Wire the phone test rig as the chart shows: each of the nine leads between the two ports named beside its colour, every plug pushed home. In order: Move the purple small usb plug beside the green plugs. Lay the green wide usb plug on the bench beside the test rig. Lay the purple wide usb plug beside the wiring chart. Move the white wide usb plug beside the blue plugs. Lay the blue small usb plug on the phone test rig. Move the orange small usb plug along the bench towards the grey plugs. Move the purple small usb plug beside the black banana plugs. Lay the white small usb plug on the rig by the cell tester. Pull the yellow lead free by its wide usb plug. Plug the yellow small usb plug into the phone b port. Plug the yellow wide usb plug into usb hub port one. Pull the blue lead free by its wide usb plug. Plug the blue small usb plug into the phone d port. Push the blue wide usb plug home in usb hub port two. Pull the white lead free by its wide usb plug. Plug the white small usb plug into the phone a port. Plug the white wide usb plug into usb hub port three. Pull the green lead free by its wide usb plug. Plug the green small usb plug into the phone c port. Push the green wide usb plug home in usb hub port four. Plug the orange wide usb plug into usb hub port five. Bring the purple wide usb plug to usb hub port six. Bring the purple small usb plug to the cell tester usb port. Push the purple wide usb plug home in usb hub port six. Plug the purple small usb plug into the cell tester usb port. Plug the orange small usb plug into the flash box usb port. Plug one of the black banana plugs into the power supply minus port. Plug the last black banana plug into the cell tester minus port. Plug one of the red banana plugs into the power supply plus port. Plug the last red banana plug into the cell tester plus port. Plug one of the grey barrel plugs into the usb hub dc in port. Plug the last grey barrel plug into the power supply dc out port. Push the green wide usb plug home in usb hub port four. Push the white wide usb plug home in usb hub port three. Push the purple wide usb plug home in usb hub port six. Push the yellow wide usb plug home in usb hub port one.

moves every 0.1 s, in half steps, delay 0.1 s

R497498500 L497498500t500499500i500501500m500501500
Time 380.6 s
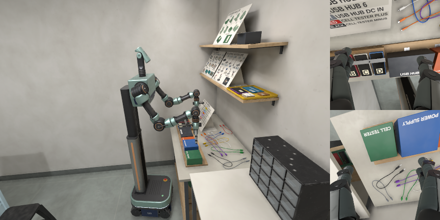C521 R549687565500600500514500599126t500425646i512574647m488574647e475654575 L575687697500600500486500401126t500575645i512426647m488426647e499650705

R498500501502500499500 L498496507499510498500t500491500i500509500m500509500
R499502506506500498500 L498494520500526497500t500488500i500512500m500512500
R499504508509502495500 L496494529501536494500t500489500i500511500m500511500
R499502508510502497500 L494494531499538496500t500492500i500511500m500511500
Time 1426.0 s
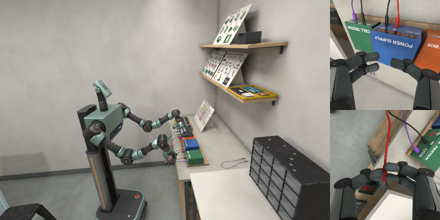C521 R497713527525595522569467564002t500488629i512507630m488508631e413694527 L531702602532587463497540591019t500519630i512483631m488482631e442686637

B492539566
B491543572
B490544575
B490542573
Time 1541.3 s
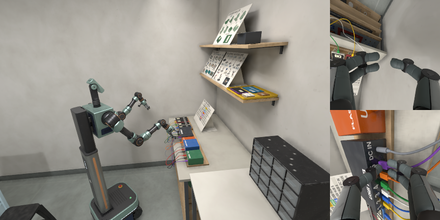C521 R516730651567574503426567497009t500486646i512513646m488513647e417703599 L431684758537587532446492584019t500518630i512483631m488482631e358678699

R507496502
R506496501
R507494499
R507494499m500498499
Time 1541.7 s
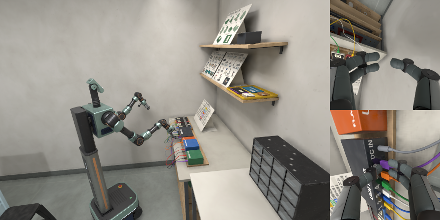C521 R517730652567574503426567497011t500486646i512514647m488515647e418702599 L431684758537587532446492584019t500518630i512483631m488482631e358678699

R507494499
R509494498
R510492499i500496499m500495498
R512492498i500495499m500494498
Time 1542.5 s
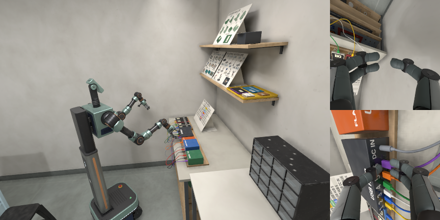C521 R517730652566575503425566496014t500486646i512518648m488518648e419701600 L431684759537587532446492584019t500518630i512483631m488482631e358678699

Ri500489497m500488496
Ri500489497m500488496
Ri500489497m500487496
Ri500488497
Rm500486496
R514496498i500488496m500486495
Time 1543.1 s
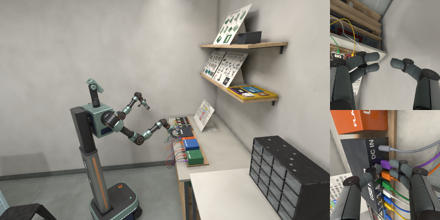C521 R517730652566575503425566496013t500486646i512516648m488516647e419701600 L431684759537587532446492584019t500518630i512483631m488482631e358678699

R514498498i500487496m500486495
R516494497m500486495
R517492499i500487496m500486495
hold
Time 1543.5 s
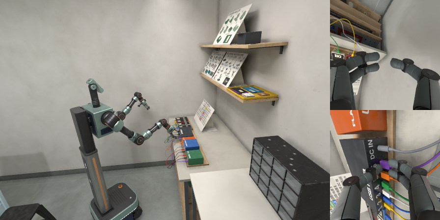C521 R517730652565576503424565496011t500486646i512514647m488515647e419701600 L431684759537587532446492584019t500518630i512483631m488482631e358678699

R519492497
Ri500487495m500486494
Rm500485494
hold
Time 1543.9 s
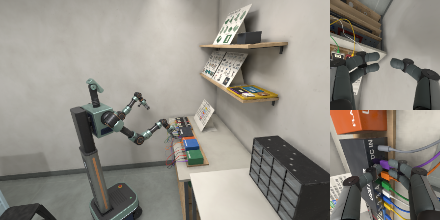C521 R517730652565576503424565496011t500486646i512514647m488514647e420701600 L431684759537587532446492584019t500518630i512483631m488482631e358678699

Ri500487495
hold
R513494497i500487495m500485494
R507494496
R502496496
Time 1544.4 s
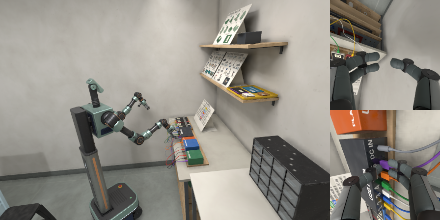C521 R517730652565576503424565496010t500486646i512513646m488513646e419701600 L431684759537587532446492584019t500518630i512483631m488482631e358678699

R497494497i500489496
R495494497i500491497m500489496
R489490496i500493498m500492497
R486476496i500497499m500495499
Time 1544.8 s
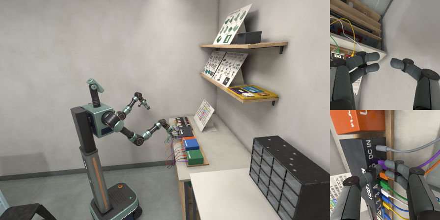C521 R516730652566575503425566496003t500486646i512506644m488506644e417703599 L431684759537587532446492584019t500518630i512483631m488482631e358678699

R483458498i500504502m500502502
R482446500i500509503m500509504
R483446498i500509503m500510503
R487466497m500508502
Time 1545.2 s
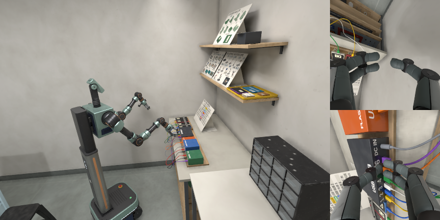C521 R513723652567574503426567497002t500486646i512506645m488505645e416703600 L432684758537587532446492584019t500518630i512483631m488482631e358678699

hold
R499498498
Ri500501500
R496494498t500496500i500504500m500504500
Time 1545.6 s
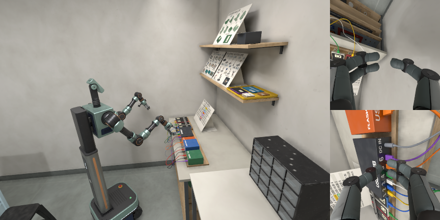C521 R511719652567574503426567497009t500486646i512512646m488512646e416703600 L431684758537587532446492584019t500518630i512483631m488482631e358678699

R484472493t500488500i500513500m500513500
R469448487t500481500i500520500m500520500
R460438484
R459438482
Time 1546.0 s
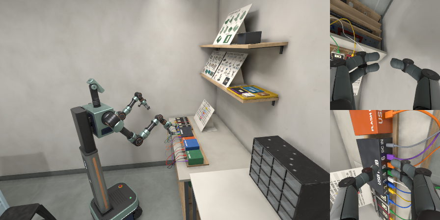C521 R509714650567574503426567497030t500475646i512523647m488523647e415704600 L431684759537587532446492584019t500518630i512483631m488482631e358678699

R459438479
R455440475
R449444470
R445446465
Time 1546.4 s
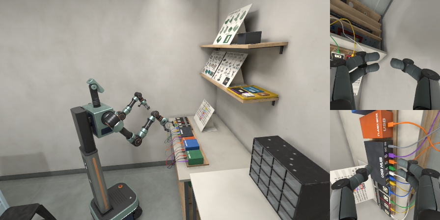C521 R500701646567574503426567496049t500467646i512533646m488533647e412705601 L431684759537587532446492584019t500518630i512483631m488482631e358678699

R442446462
R448452465
R465468477
R488488492
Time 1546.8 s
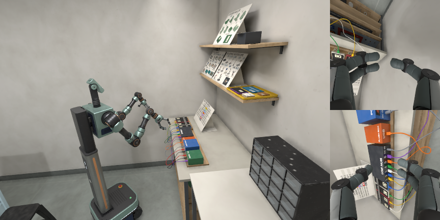C521 R488691639567574504426567497049t500466646i512533646m488533647e408706602 L431684758537587532446492584019t500518630i512483631m488482631e358678699

hold
R500498500
B501501500
B506508500
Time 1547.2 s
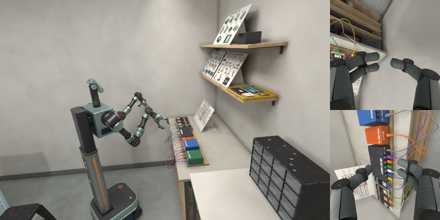C521 R487689638567574503426567496049t500466646i512533646m488533647e408706603 L431684759537587532446492584019t500518630i512483631m488482631e358678699

B515518500
B522527500
B523528500
B516520500
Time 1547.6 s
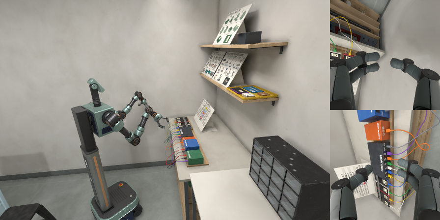C521 R487689645567574504426567497049t500466646i512533646m488533647e408706611 L431684765537587532446492584019t500518630i512483631m488482631e358678707

hold
hold
hold
hold
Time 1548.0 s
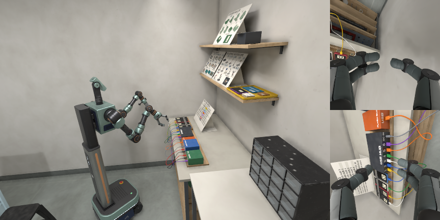C521 R486689654567574503426567496049t500466646i512533646m488533647e407706618 L430684774537587531446493584019t500518630i512483631m488482631e358678714

hold
hold
hold
hold
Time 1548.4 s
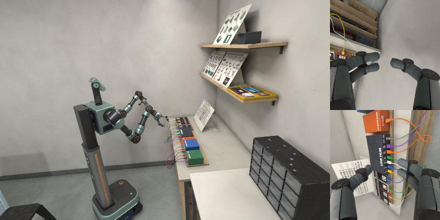C521 R487689653567574503426567496049t500466646i512533646m488533647e407706617 L431685773537587531446492584019t500518630i512483631m488482631e358678713

hold
hold
R515518524t500504500i500497500m500497500
R531536550t500512500i500489500m500488500
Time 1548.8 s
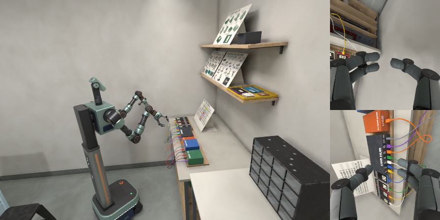C521 R486689652567574503426567497049t500466646i512533646m488533647e407706617 L431684773537587532446492584019t500518630i512483631m488482631e358678713

R538544562t500513500i500488500
R540544560t500513500i500488500m500488500
R539542559t500506500i500488500m500488500
R536542556t500506500i500495500m500495500
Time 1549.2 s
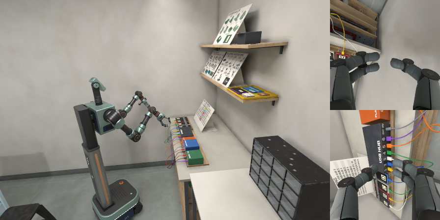C521 R494698664567574503426567497025t500479646i512522647m488522647e408704622 L431684773537587532446492584019t500518630i512483631m488482631e358678713

R534540553i500495500m500495500
R531540550t500505498i500498499m500498499
R527538548t500510496i500493498m500492498
R524538545t500503499i500498499m500498499
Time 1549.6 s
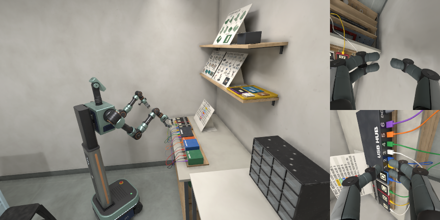C521 R502707675567574503426567496012t500485646i512515646m488515647e410700626 L431684773537587532446492584019t500518630i512483631m488482631e358678713

R525536542t500505499i500496499m500496499
R525536542t500495502i500501501m500502501
R524536538
R521534529i500502501
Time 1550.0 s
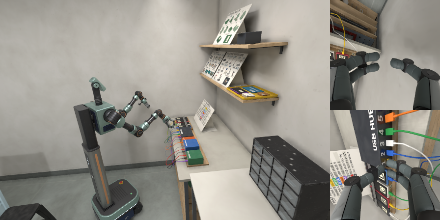C521 R508716685567574503426567497003t500491644i512511645m488511645e413695630 L431684773537587532446492584019t500518630i512483631m488482631e358678713

R520534517
R515532506
R510520499
hold
